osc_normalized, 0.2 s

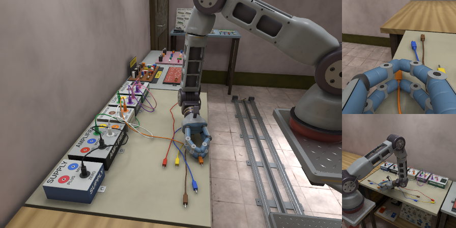R 621 50 28, -22 90 -37, 97 24 0, 0, tips 18 -3 145, 18 6 146, -18 7 146, -18 -9 147. Base. Camera 659 655 514, 9 -86 -49, -99 -11 2

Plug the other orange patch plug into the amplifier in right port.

[0.000, 0.003, 0.000, -0.072, -0.017, 0.000, 1.00, 0.000, 0.000, 0.000, 0.000, 0.000, 0.000, 0.000, 0.000, 0.000, 0.000, 0.000, 0.000, 0.000, 0.000, 0.000]
